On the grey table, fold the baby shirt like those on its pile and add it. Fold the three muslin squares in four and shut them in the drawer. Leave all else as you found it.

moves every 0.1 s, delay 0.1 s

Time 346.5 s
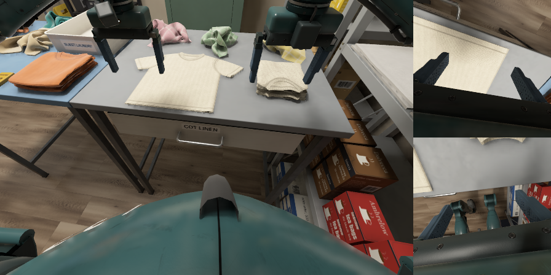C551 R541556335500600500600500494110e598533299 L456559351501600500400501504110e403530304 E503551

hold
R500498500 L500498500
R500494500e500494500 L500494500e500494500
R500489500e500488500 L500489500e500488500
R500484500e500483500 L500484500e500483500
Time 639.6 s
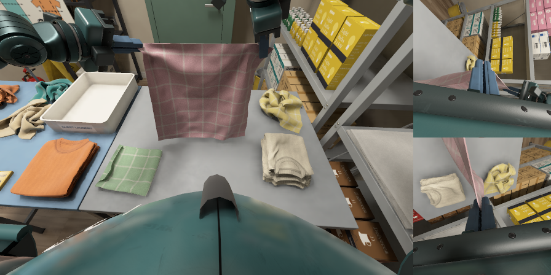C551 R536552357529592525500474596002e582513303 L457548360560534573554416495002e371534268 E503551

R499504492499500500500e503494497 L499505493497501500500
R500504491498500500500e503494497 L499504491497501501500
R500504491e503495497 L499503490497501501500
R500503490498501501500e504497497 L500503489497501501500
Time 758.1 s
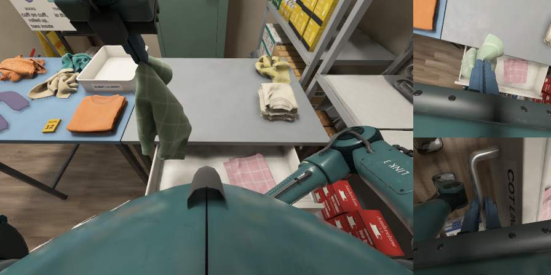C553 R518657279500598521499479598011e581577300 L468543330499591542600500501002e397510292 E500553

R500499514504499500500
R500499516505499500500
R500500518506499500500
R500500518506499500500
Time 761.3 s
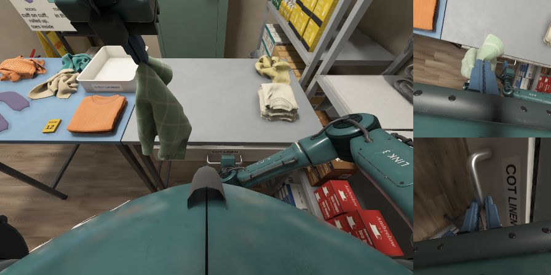C553 R519657337500570571499429570012e577572304 L468544330499591542600500501002e397510292 E500553

hold
hold
R498499502
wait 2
R498499504
R498499506
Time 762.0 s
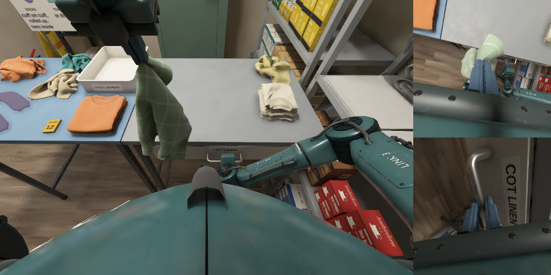C553 R519657339500569573499427569011e578573303 L468544330499591542600500501002e397510292 E500553

R498499506
R498499506
hold
hold
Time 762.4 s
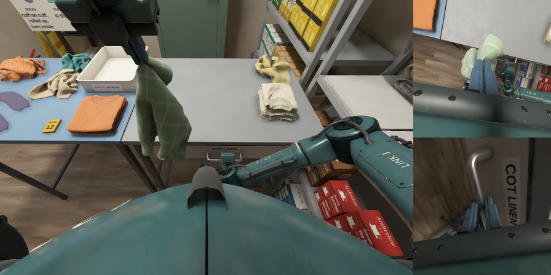C553 R519657340500569573499427569011e578573303 L468544330499591542600500501002e397510292 E500553

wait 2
R499499504501499501514
R499499504501499501505
R499500502
hold
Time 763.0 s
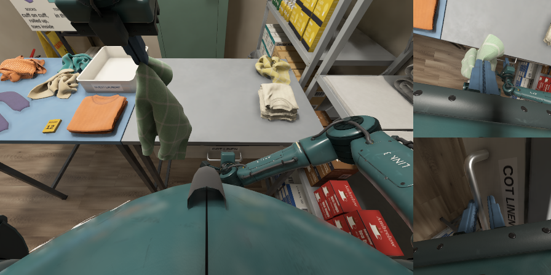C553 R519657341499569573500427569017e578573303 L468544330499591542600500501002e397510292 E500553

R499499500501500500511
hold
R500499497500500500506
R500497493
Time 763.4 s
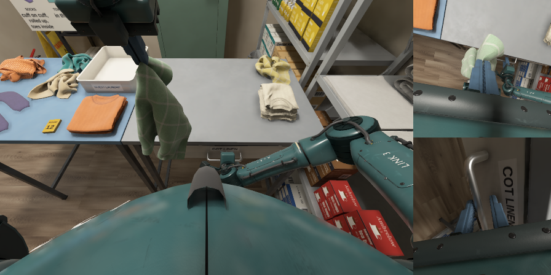C553 R518657341499568573500426568028e578573303 L468544330499591542600500501002e397510292 E500553

R500493490
R501488487
R501485484
R500483483500500499505
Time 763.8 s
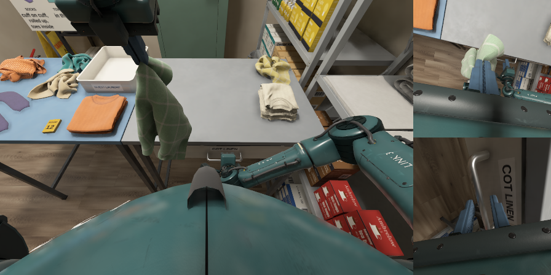C553 R519653336499568573500427568028e580572303 L468544330499591542600500501002e397510292 E500553

R501482483499500499503
R503480483498500500500e507489503
R504477483496500500500
R505474483494500500500
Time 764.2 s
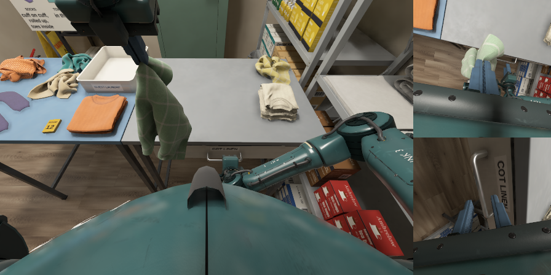C553 R520643327499570571499429570031e583567304 L468544330499591542600500501002e397510292 E500553

R506471483492500500503
R506470484491500500500
R507470487491500500503e513475502
R507469492492500499500e512474502
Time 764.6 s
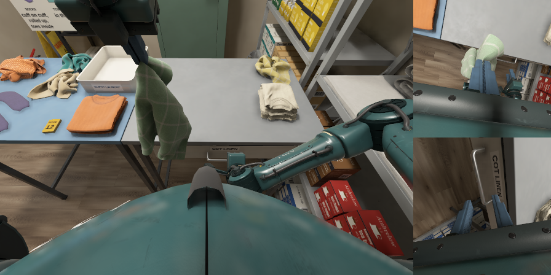C553 R522630321499579562499438579036e590558304 L468544330499591542600500501002e397510292 E500553

R507469496493500499500e513475500
R507469499493500500500
R508468501493500500500
R510467502493500500500
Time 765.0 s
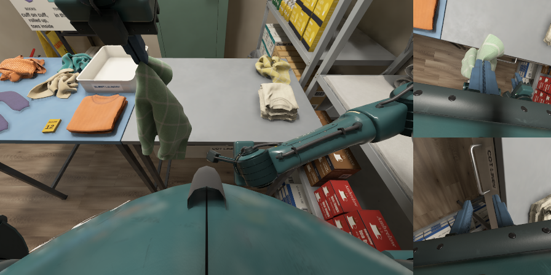C553 R525616320499585553499447585036e596547303 L468544330499591542600500501002e397510292 E500553

R510467502493500500503
R510469502494500500500
R509473502495500500500
R508477502495500499500
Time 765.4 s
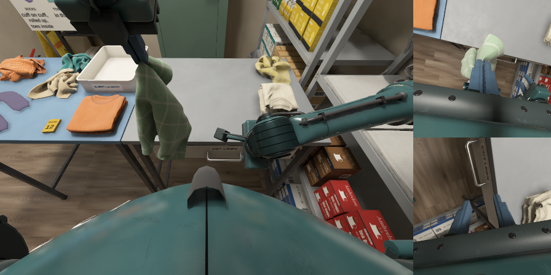C553 R530603320499589545499455589039e604538299 L468544330499591542600500501002e397510292 E500553

R505484502
R502493501499501500500
hold
R500500500500500500504
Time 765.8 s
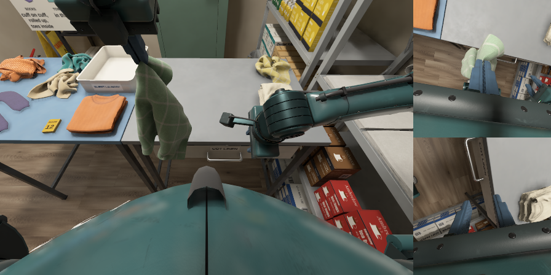C553 R531598321499591542499458591039e605535298 L468544330499591542600500501002e397510292 E500553

hold
hold
R500501500500500500497
hold
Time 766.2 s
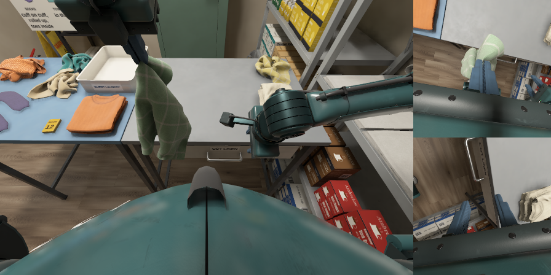C553 R531598321499591542499458591042e605535298 L468544330499591542600500501002e397510292 E500553

hold
hold
B503501500
B512503500
R500500501 B524505500
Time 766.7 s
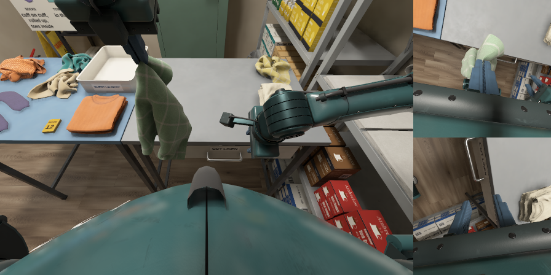C553 R531598321499590543499457590040e605535300 L468543330499591542600500501002e396510294 E500553

B537508500
B547511501
B554513501
B559514501
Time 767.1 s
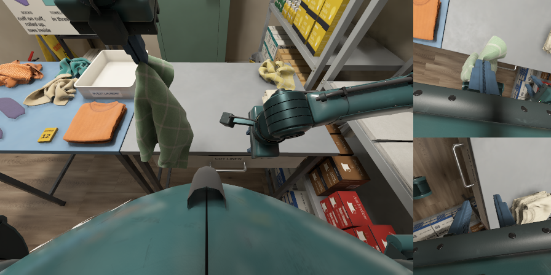C553 R531598321499591542499458591040e605535298 L468543330499591542600500501002e397510292 E500553

B563515500
B562515500
B559514500
B553512501
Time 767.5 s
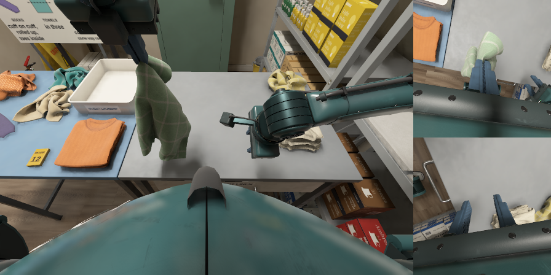C553 R531599321499591542499458591040e604535301 L468544330499591542600500501002e396510295 E500553

B546510501
B536508500
B524506500
B511503500
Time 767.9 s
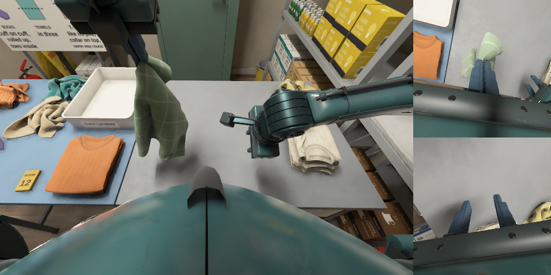C553 R531599321499591542499458591040e605535298 L468544330500591542600500501002e397510292 E500553

hold
hold
hold
hold
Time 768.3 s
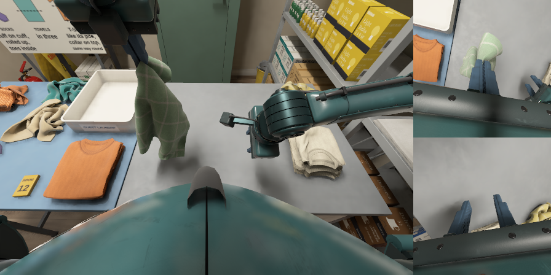C553 R531598321499591542499458591040e605535298 L468543330499591542600500501002e397510292 E500553

hold
hold
hold
hold
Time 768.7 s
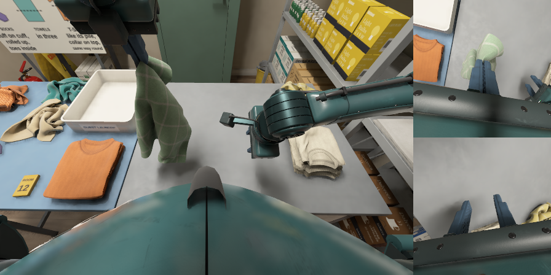C553 R531599321499591542499458591040e605535298 L468544330499591542600500501002e397510292 E500553

hold
hold
hold
hold
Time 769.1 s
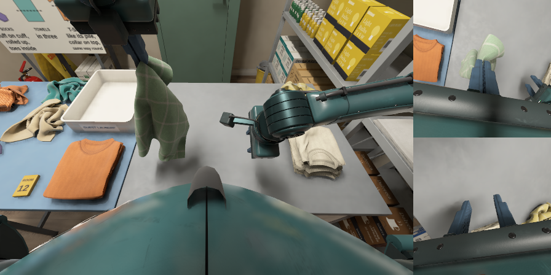C553 R531599321499591542499458591040e605535298 L468544330499591542600500501002e397510292 E500553

hold
hold
hold
L502503498
